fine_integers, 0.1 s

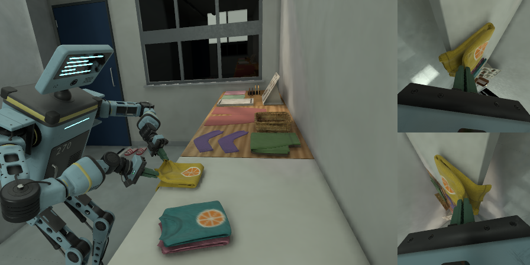R 548 -53 54, 64 57 -52, -52 -17 -83, 3. L 542 99 55, 63 -58 -52, 53 -18 83, 3. Base. Camera 975 -956 556, -22 92 -31, 97 21 -7
54774,-5257,5361,-18452,10867,-3698,302,54247,9908,5468,18516,10748,3545,302,0,0,0

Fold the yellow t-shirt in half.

54474,-5298,4545,-18392,10668,-3761,122,53920,9978,4613,18413,10607,3635,234,-7,-1,0
